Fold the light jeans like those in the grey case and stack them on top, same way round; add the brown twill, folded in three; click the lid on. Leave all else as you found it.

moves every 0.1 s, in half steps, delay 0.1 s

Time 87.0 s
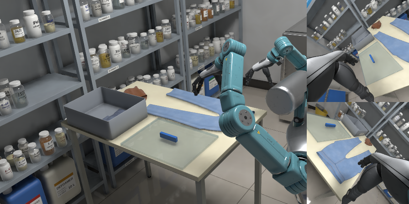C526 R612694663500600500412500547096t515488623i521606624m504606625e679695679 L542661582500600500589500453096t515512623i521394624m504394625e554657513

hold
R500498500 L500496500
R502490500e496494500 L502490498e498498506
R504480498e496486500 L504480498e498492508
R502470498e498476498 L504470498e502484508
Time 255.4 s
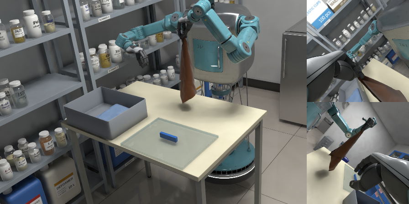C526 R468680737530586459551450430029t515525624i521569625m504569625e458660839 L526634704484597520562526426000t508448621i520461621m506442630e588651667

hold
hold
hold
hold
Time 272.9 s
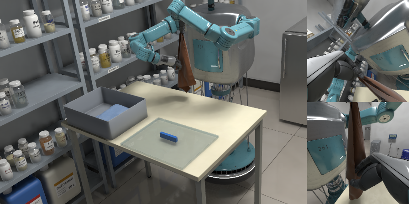C526 R512685731536570561588496452020t515529624i521565625m504564625e459658780 L525635727502596526491526404000t507447621i520462621m506442631e574635675

R498502504498514498500
R498502506498518498500
R496502508498522498500
R496502508498526496500
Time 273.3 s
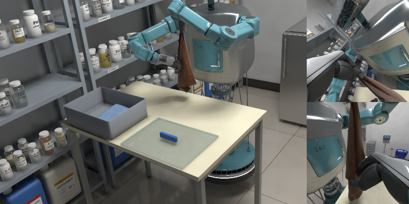C526 R512685732543571556582494444020t515529624i521565625m504564625e457659785 L525635727502596526491526404000t507447621i520462621m506442631e574635675

R496504510498528496500
R496504510498528496500
R496504510496528496500
R498504510496528496500e490498556
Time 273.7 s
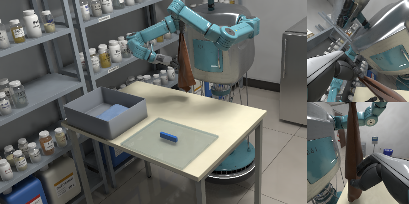C526 R511686733555570545569491428020t515529624i521565625m504564625e454660796 L525635727502596526491526404000t507447621i520462621m506442631e574635675

R498502508498524496500
R498502506498520496500
R498502506498514498500
R498502504500510498500
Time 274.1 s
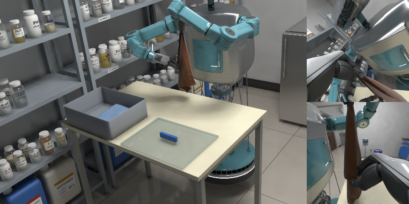C526 R511687735564570532555488418020t515529624i521565625m504564625e452660808 L525635727502596526491526404000t507447621i520462621m506442631e573635675

hold
R500500500500502500500
R500500500
hold
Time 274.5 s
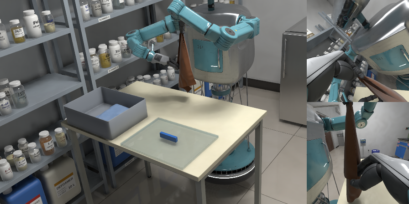C526 R511687735565569531553488416020t515529624i521565625m504564625e452660809 L525635727502596526491526404000t507447621i520462621m506442631e573635675

hold
hold
hold
hold
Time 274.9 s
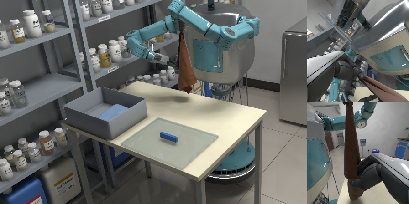C526 R511687735565570531553488416020t515529624i521565625m504564625e452660809 L525635727502596526491526404000t507447621i520462621m506442631e573635675

hold
hold
hold
hold
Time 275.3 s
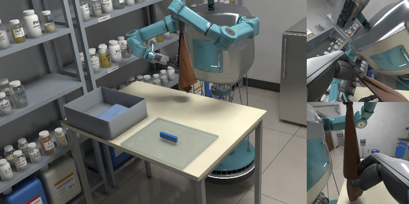C526 R511687735565569531553488416020t515529624i521565625m504564625e452660809 L525635727502596526491526404000t507447621i520462621m506442631e573635675

hold
hold
hold
hold
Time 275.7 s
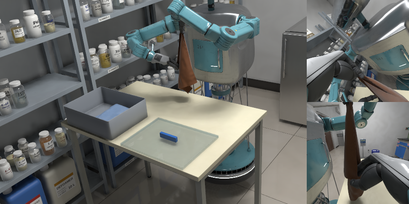C526 R511687735565569531553488416020t515529624i521565625m504564625e452660809 L525635727502596526491526404000t507447621i520462621m506442631e573635675

hold
hold
hold
hold
hold
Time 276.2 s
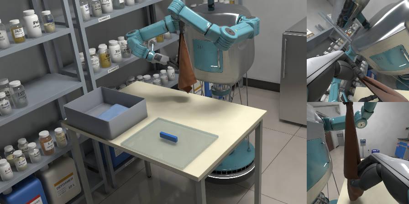C526 R511687735565569531553488416020t515529624i521565625m504564625e452660809 L525635727502596526491526404000t507447621i520462621m506442631e573635675

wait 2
R500498500t500501500i500499500m500501500
R502496500t500501500
R502494500t500504499i500497499m500499500
R504494500t500501500i500498500
R504492500t500502500i500498500m500499500
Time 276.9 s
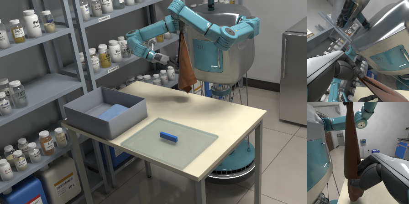C526 R511686735565570531553488416019t515530624i521564625m504565625e452660809 L525635727502596526491526404000t507447621i520462621m506442631e573635675

R504492500t500506499i500496499m500499500
R502494500t500501500i500499500
R502496500t500504499i500497499m500498500
Rt500498500i500502500m500501500
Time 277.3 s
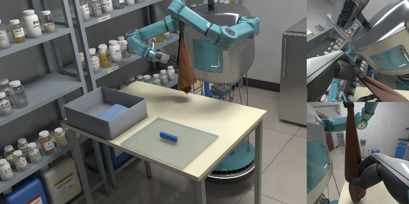C526 R512685735565570531553488416012t515534624i521560625m504563625e452659809 L525635727502596526491526404000t507447621i520462621m506442631e573635675

R502498500t500503499i500498499m500499499
Rt500499501i500500501m500499500
Rt500501501i500498501m500496501
Rt500501501i500498501
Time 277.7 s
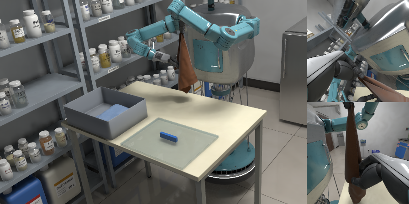C526 R512684735565570531553488416011t515535624i521560625m504562625e452659809 L525635727502596526491526404000t507447621i520462621m506442631e573635675

Rt500503500i500495500m500496500
Rt500504500i500495500m500494500
Rt500504500i500495500
Rt500504500i500495500m500495500
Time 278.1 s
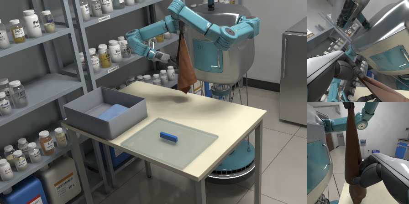C526 R512684735565570531553488416005t515537624i521556626m504558625e452659809 L525635727502596526491526404000t507447621i520462621m506442631e573635675

Rt500504500i500494499m500494499
Rt500504500i500494499m500494500
Rt500505500i500494499m500495500
Rt500507500m500496500
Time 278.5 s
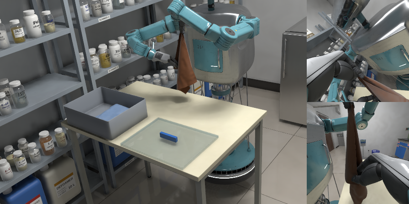C526 R512684735565569531553488416000t515539625i521552626m504551625e452659809 L525635727502596526491526404000t507447621i520462621m506442631e573635675

Rt500510497i499493497m500497498
Rt502521491i498485494m500493496
Rt503534485i497477489m501488494
Rt504535484i496476488m501487494
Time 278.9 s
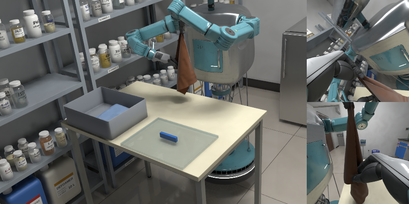C526 R512684735565569531553488416000t515541625i522551626m504548625e452659809 L525635727502596526491526404000t507447621i520462621m506442631e573635675

hold
Rm502491495
Rt503534484
hold
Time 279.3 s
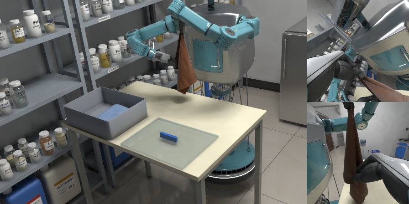C526 R512684735565569531553488416000t516542626i523551626m505546625e452659809 L525635727502596526491526404000t507447621i520462621m506442631e573635675

hold
Rm501490494
hold
hold
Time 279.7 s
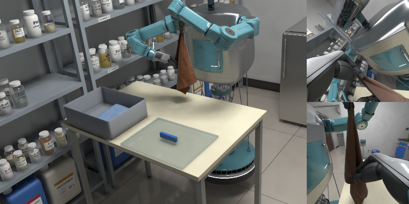C526 R512684735565569531553488416000t516542626i523551626m504546625e452659809 L525635727502596526491526404000t507447621i520462621m506442631e573635675

hold
Rm502492495
hold
hold
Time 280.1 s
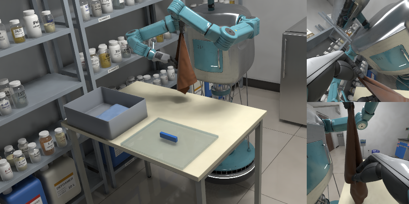C526 R512684735565569531553488416000t516542625i523552626m503544625e452659809 L525635727502596526491526404000t507447621i520462621m506442631e573635675

hold
hold
hold
hold
R500500498
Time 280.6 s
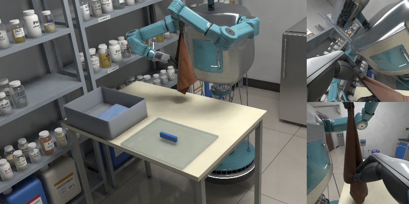C526 R512684735565569531553488416000t516542625i523552626m504545625e452659809 L525635727502596526491526404000t507447621i520462621m506442631e573635675

R500500496498500502500 L502498500
R496498494498498504500 L502498500500498500500
R494498490498498504500 L502500500498496502500
R494498486496498504500 L502500500498494502500
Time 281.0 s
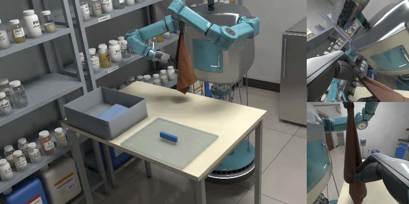C526 R512684734563571530554488417000t516542625i523552626m504545625e452659807 L526635727502597526492526404000t507447621i520462621m506442631e574635674

R492496486496498506500 L502500500498492502500
R490494484494498508500 L504500498498492502500
R488494480494498510500 L504500498498492502500
R488492476494496510500 L504500500498490502500
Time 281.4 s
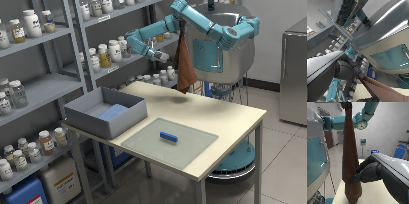C526 R510683731560575529556487418000t516542625i523552626m504545625e452658805 L526635727499597524497524403000t507447621i520462621m506442631e576635673

R488490474492496512500 L504500500498488504500
R488488474492496512500 L506500500498488504500
R486488472492496514500 L506502498496486504500
R486486470490496514500e500476476 L506502498496486504500
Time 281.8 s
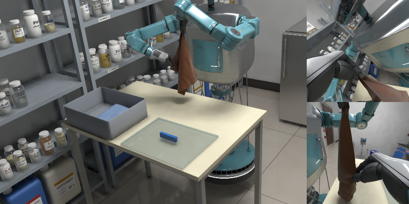C526 R507681725553581526559488420000t516542625i523552626m504544624e452656800 L527635727495597522505522403000t507447621i520462621m506442631e579635671

R486484468490496514500e502476474 L506502500496486504500
R488482468490496516500 L506502500496484504500
R488482468490496516500 L506504500496484504500
R488480468488496516500 L506504500494484504500
